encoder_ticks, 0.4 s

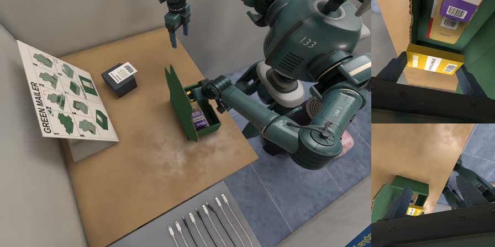R joints 85 58 -68 105 -79 106 -75, 420 -262 221, -10 12 -99, -82 -57 1, 82. L joints 100 25 -110 105 -77 44 -15, 422 -35 120, 2 -50 -87, 100 3 0, 88. Torso joints 427. Base. Camera 683 326 766, -22 -35 -91, -92 39 7
3017,2708,1273,3244,1154,3256,1191,82,3187,2336,801,3242,1168,2548,1877,88,427,0,0,2048

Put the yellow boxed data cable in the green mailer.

3017,2708,1273,3243,1155,3256,1190,82,3154,2314,816,3171,1194,2565,1795,78,427,0,0,2048
